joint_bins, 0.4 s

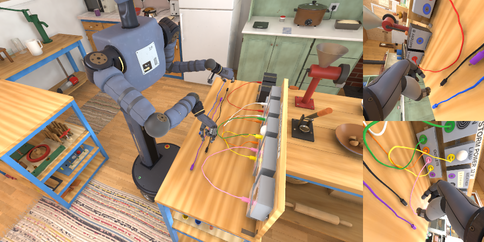R joints 66 9 -109 100 19 -102 75, 465 -30 944, 17 -55 -82, 97 25 3, 15, tips 15 26 124, 16 68 126, 6 44 74, -10 40 66, -21 39 60. L joints -26 16 26 124 -5 -63 -7, 334 515 946, -8 57 -82, -98 -20 -4, 17, tips 15 -25 124, 15 -69 125, 6 -44 74, -10 -40 66, -22 -39 59. Torso joints 845. Base. Camera 743 -581 1691, -44 56 -70, 82 56 -7

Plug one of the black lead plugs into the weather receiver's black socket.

123 125 127 120 126 130 130 41 128 128 128 128 128 128 128 128 128 128 128 128 128 128 128 130 124 126 120 122 132 131 44 128 128 128 128 128 128 128 128 128 128 128 128 128 128 128 128 128 128 128
